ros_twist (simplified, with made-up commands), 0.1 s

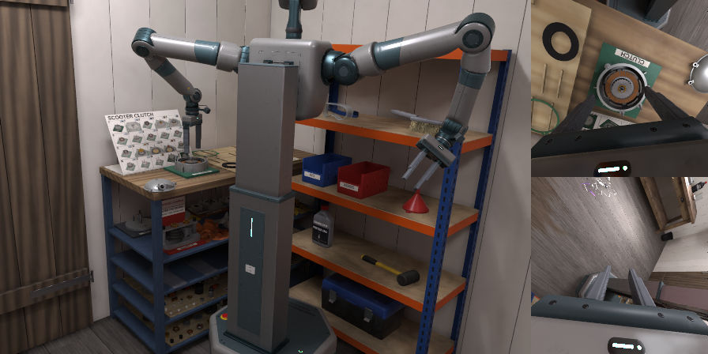R 15 -530 1044, -64 30 -71, -31 74 60, 42. L 81 562 976, 0 0 -100, -95 -30 0, 115. Base. Camera -1505 -943 1470, 80 54 -28, 57 -82 4

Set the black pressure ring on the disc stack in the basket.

right_twist: {linear: {x: -0.003, y: -0.001, z: 0.000}, angular: {x: 0.00, y: 0.00, z: 0.00}}
right_gripper: {position: 0.043}
left_twist: {linear: {x: 0.205, y: -0.036, z: 0.007}, angular: {x: 0.00, y: 0.00, z: 0.00}}
left_gripper: {position: 0.115}
cmd_vel: {linear: {x: 0.000, y: 0.000}, angular: {z: 0.00}}
